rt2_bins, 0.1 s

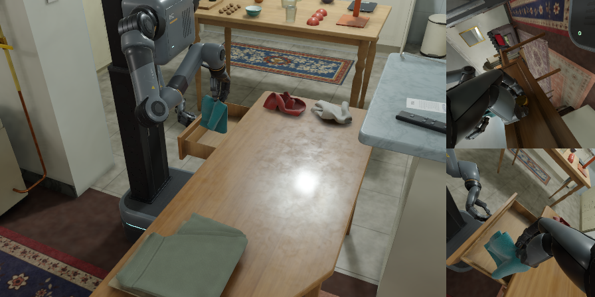R 270 -6 847, -3 -28 -96, 4 96 -28, 0, tips 17 43 121, 25 59 125, 6 59 124, -13 53 121. L 119 105 633, 96 -5 -29, 5 100 -1, 14, tips 16 -28 123, 25 -63 125, 6 -54 125, -13 -53 121. Base. Camera 884 -1415 1657, -32 76 -57, 93 38 -1

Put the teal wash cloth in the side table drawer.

0 126 128 122 126 128 127 254 128 128 128 128 128 128 128 128 128 128 128 128 128 128 128 128 128 128 255 128 128 128 128 128 128 128 128 128 128 128 128 128 128 128
